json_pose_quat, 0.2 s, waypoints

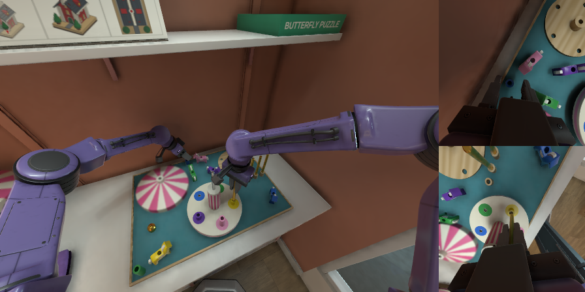R 430 -51 955, 0 0 -100, -59 -81 0, 11. L 682 194 860, 31 -35 -89, -74 -67 0, 45. Base. Camera 134 2 1426, 74 2 -67, 2 -100 0
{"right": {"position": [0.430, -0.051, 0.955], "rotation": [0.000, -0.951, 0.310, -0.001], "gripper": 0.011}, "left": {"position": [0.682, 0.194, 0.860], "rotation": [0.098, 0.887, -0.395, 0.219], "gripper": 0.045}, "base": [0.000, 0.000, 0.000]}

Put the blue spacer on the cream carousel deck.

{"right": {"position": [0.430, -0.051, 0.956], "rotation": [0.001, -0.948, 0.317, -0.002], "gripper": 0.006}, "left": {"position": [0.682, 0.194, 0.849], "rotation": [0.097, 0.887, -0.394, 0.222]}}
